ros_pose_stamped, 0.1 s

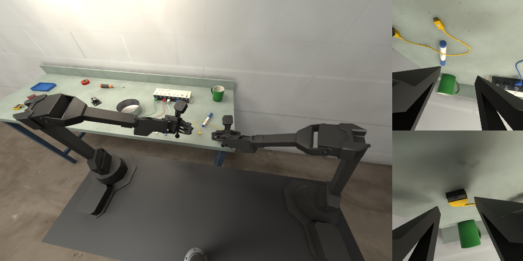R 372 -68 24, 76 13 -64, -18 98 0, 37. L 320 134 120, 69 -28 -67, 38 93 0, 37. Camera -132 12 641, 62 10 -78, 16 -99 0
right_pose: {position: {x: 0.3719, y: -0.0675, z: 0.0236}, orientation: {x: -0.082, y: 0.902, z: 0.036, w: 0.423}}
right_gripper: {position: 0.0370}
left_pose: {position: {x: 0.3200, y: 0.1338, z: 0.1204}, orientation: {x: 0.177, y: 0.895, z: -0.078, w: 0.401}}
left_gripper: {position: 0.0370}

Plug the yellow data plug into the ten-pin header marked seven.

right_pose: {position: {x: 0.3787, y: -0.0669, z: 0.0173}, orientation: {x: -0.080, y: 0.901, z: 0.035, w: 0.424}}
left_pose: {position: {x: 0.3200, y: 0.1337, z: 0.1205}, orientation: {x: 0.176, y: 0.896, z: -0.078, w: 0.401}}
